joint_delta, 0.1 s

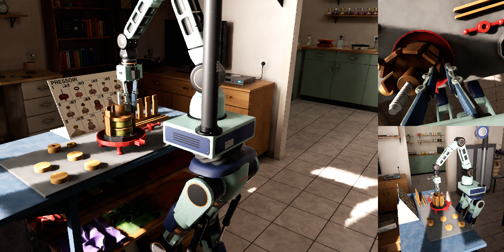R joints -19 16 -15 121 6 43 0, 421 38 980, 0 0 -100, 0 -100 0, 22. Torso joints 382. Base. Camera -650 911 1363, 61 -72 -33, -76 -65 1

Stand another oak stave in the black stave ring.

R498486498496494517505500 B500500500
